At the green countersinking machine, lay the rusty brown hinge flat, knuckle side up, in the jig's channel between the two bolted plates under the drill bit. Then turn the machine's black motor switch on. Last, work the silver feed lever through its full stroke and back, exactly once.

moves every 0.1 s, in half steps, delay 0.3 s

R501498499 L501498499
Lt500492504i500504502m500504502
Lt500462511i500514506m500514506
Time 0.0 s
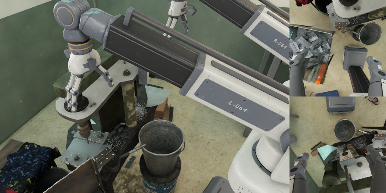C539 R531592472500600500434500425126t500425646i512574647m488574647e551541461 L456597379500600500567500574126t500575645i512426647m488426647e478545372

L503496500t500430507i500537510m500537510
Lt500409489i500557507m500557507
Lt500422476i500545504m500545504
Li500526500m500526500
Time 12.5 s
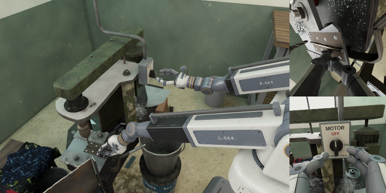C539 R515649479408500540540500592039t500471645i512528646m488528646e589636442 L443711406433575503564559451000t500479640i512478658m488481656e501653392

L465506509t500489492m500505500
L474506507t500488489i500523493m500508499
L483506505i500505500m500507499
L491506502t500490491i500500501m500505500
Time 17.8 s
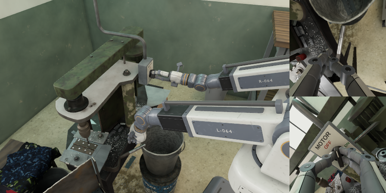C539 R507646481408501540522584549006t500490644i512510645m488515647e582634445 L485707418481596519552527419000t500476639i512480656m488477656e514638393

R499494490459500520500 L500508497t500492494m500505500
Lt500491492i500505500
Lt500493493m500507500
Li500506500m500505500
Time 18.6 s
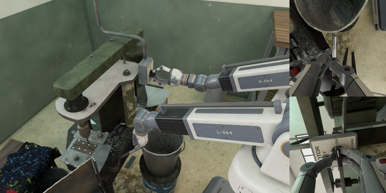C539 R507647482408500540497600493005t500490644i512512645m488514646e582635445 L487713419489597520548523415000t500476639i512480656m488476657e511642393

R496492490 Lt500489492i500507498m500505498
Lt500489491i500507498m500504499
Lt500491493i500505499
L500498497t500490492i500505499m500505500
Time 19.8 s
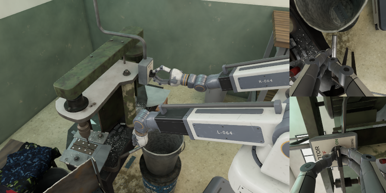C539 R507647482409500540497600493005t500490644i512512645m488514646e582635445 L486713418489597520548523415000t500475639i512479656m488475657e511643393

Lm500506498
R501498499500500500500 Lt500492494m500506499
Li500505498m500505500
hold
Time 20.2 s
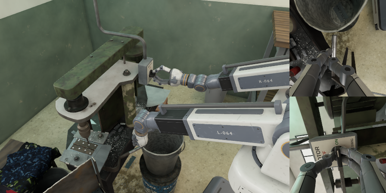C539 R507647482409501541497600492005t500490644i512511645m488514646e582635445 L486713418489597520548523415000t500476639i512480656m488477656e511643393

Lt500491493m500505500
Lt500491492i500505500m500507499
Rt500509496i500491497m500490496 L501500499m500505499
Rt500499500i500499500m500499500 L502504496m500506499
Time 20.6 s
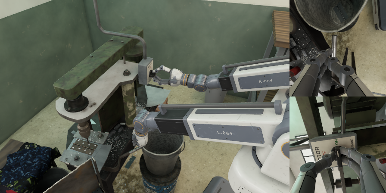C539 R507647482409501541497600491005t500490644i512511645m488513646e582635445 L486713418489597520548523415000t500475639i512480655m488476657e511643393

Rt500499500i500501500m500502500 L503510495m500505499
Rt500498500i500503500m500503500 L503516492
R502494496t500497500i500504500m500504500 L503520492i500506499m500505499
R506492489503498500500t500491500i500509500m500507500 L503520495t500491493i500506498
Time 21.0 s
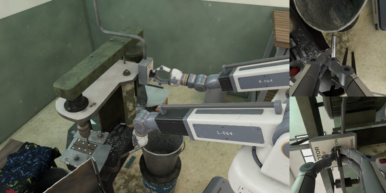C539 R507647482409501541497600492008t500488645i512512646m488514647e582635445 L487714418489597520548523415000t500475639i512479656m488476656e511644392

R517492483t500482500i500517501m500515500 L503518497
R531494483503498500500t500483500 L501516499
R544496496 L501520499499500499500i500508499
R553498517t500495500i500505500 L503526500t500492493i500509499m500506499
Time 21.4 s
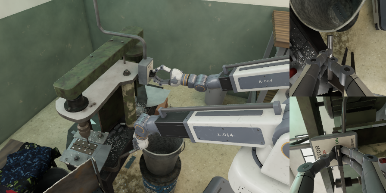C539 R508646481408500540497600493021t500482645i512519646m488520647e584634444 L487718417489597520548523416000t500475639i512479655m488476656e511647391

R556500536 L501528501i500511499
R556500554m500501500 L501528501t500492492i500512499
R554498561 L501526499i500513499
R553498563 L501522499t500491492i500513498
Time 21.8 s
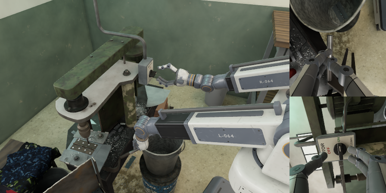C539 R517646481408500539497600494047t500467645i512531647m488531647e592634445 L487720417489597522548525416000t500474638i512479655m488476656e511649391

R544498552 L500518500t500491493i500515499
R530498537 Li500517498m500505500
R516498521 L500514500i500520494
Lt500491494i500519497
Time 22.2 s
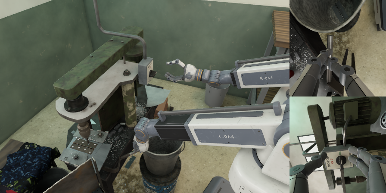C539 R528646493408500539498600494048t500467645i512532646m488532647e600634454 L487722416489597522548525416000t500475639i512480656m488477656e511650391

R500498503 Li500519493m500504500
Li500520493
Lt500489492i500522491m500505500
Lt500488490i500523492
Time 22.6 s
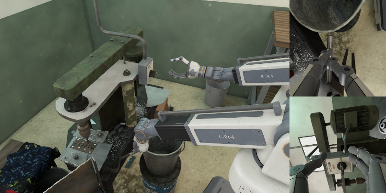C539 R532646497408500539497600494048t500467645i512532646m488532647e602634456 L487722416489597522548524416000t500477640i512481657m488477656e511651391

Lt500491492i500523493m500505501
R499500499 Lt500491492i500524497
Lt500489490m500506500
Lt500490492m500505499
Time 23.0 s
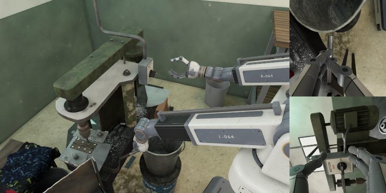C539 R531646497408500539497600494048t500467645i512532646m488532647e602634456 L487723417489597522548525416000t500474639i512481655m488475657e511651391

R497498500 Lt500490492i500523495
Lt500487489i500524491
Lt500489492i500525490m500504500
Lt500491494
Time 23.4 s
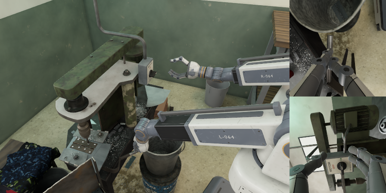C539 R531646497408500539497600494048t500467645i512532646m488532647e602634456 L487722416489597522548524416000t500477641i512481657m488476657e511651391

L501514499t500490493i500523492
L503514497t500489492m500505500
L503518497t500489490i500522497m500505499
L503520497t500490491i500522497
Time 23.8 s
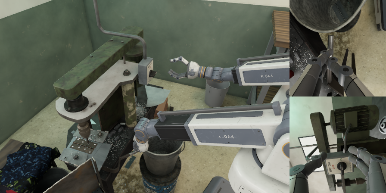C539 R531646497408500539497600493048t500467645i512532646m488532647e602634456 L487723417489597522548525416000t500475640i512482655m488474658e511651391

L503522497t500489490i500521497m500508498
L501522499t500488491i500520496m500509498
Li500524491m500506498
Lt500486490i500526490m500504499
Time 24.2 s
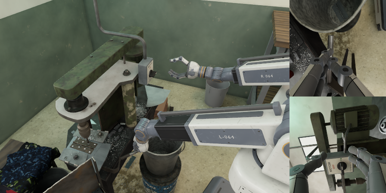C539 R531646497408500539497600494048t500467645i512532646m488532647e602634456 L487723417488597522548525416000t500477641i512482657m488474658e511651391

Lt500489492i500525490m500506499
Lt500490493i500523491m500506500
Lt500490492m500508499
L503520497t500490492i500522493m500507500
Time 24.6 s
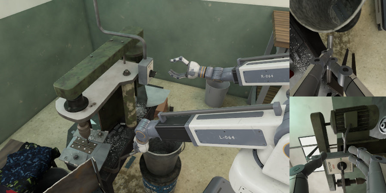C539 R531646497408500539497600494048t500467645i512532646m488532647e602634456 L487723417488597523548526416000t500475640i512481656m488475657e511652391

L503518497i500522494
L503514497i500523498
L503506497t500491491m500507499
L503500497t500490491i500522496m500507499
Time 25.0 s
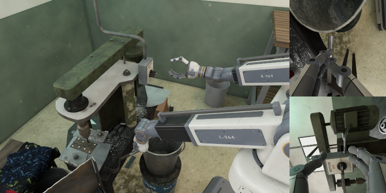C539 R531646497408500539497600494048t500467645i512532646m488532647e602634456 L487723417488597523548526416000t500474640i512482654m488474657e511652391

L499492501i500525494
L500486503t500486490i500525490m500504500
L500482503t500487491i500526490m500504500
L500480500t500486490i500526489
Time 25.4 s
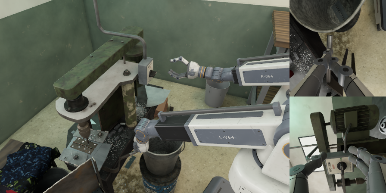C539 R531646497408500539497600494048t500467645i512532646m488532647e602634456 L487722416489597522548524416000t500478641i512481657m488477657e511650391

L510472494t500489493i500524490m500506500
L522454491i500508496
L539446484i500501498m500506500
L551452479i500499498m500507500
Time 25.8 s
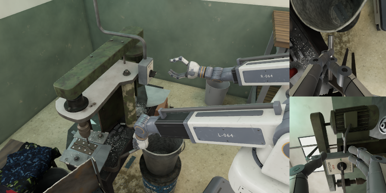C539 R531646497408500539498600493048t500467645i512532646m488532647e602634456 L487717417489597521548524416000t500476641i512488654m488474658e512645391

L548466479t500490493i500500498
L536478484t500491494m500507500
L519488491t500493495
Lt500494496
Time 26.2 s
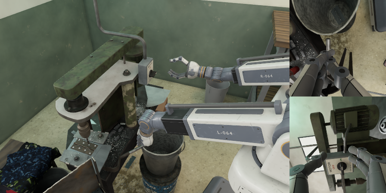C539 R531646497408500539498600494048t500467645i512532646m488532647e602634456 L495708413489597520548523415000t500473640i512485652m488471658e521637387

Lt500495496m500508499
Lm500510498
Lt500495496i500501500m500508498
Lt500493495i500501501m500508498
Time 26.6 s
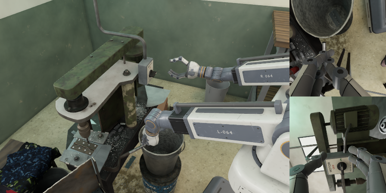C539 R531646497408500539498600493048t500467645i512532646m488532647e602634456 L498706412489597520548523415000t500473640i512484651m488470658e523635386

Lt500492495m500509498
L501500501t500493495m500511498
Lm500509499
Lt500495496
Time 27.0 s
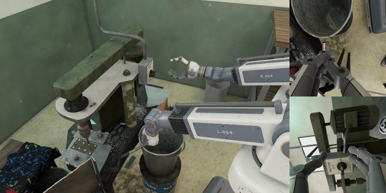C539 R531646497408500539498600493048t500467645i512532646m488532647e602634456 L498706412489597520548523415000t500472640i512483652m488473657e523635386

R501498499 L501498499m500507500
Lt500494496m500508500
Lt500493495i500502499m500509500
Lm500507500
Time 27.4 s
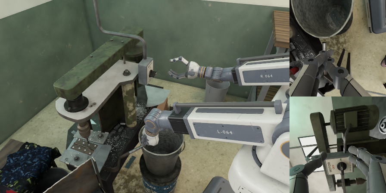C539 R531646497408500539498600493048t500467645i512532646m488532647e602634456 L498706412489597520548523415000t500473640i512483653m488474656e523636386

Lt500495496
hold
Lt500494496m500508499
Lt500492494i500502500
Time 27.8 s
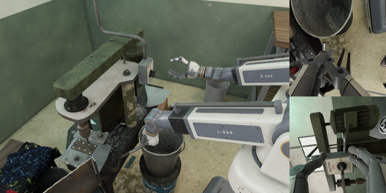C539 R531646497408500539498600493048t500467645i512532646m488532647e602634456 L499706412489597520548523415000t500473640i512483652m488472658e523636386

Li500502501m500507498
Lt500494495i500502500
Lm500508498
Lt500493495m500508499
